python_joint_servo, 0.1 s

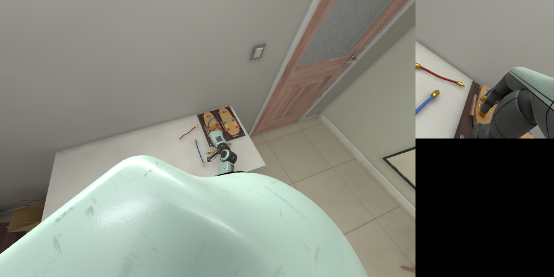R joints -29 -9 102 42 -43 -48, 444 342 888, 21 37 -91, 47 78 42, 11, tips 20 35 149, 21 77 150, 8 52 89, -13 48 79. Torso joints 758. Base. Head 43 60. Camera 79 45 1721, 37 34 -87, 68 -74 0
arm.servo_j([-0.504, -0.158, 1.778, 0.728, -0.745, -0.841])
arm.gripper.move(0.011)
arm.move_thumb(0.020, 0.035, 0.149)
arm.move_index(0.021, 0.077, 0.150)
arm.move_middle(0.008, 0.052, 0.089)
arm.move_ring(-0.013, 0.048, 0.079)
torso.move(0.758)
base.move(0.000, 0.000, 0.000)
head.move(0.742, 1.049)

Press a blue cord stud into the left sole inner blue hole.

arm.servo_j([-0.510, -0.172, 1.760, 0.883, -0.758, -1.166])
arm.move_middle(0.007, 0.052, 0.090)
